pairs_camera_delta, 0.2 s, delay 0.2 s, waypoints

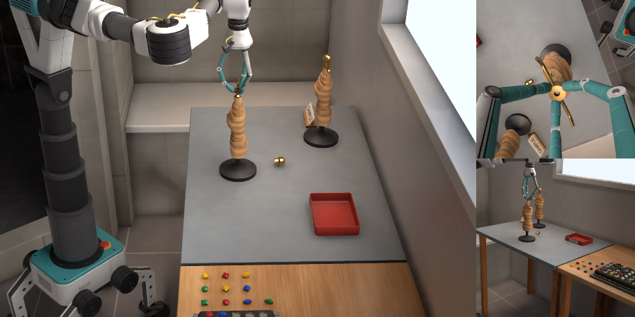R 0 -213 2132, 0 83 56, -57 -46 68, 19, tips 0 -13 199, 14 9 199, -16 10 199. Base. Camera 1285, 0 -84 -54

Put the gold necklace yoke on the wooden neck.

position x=+0 y=+8 z=+6 rotation rx=+0.8 ry=+0.0 rz=+0.1 grip=-15 thumb thumb_x=-1 thumb_y=+8 thumb_z=-3 index index_x=-13 index_y=-6 index_z=-5 middle middle_x=+16 middle_y=-8 middle_z=-6 | base forward=+0 left=-1 turn_left=+0.0
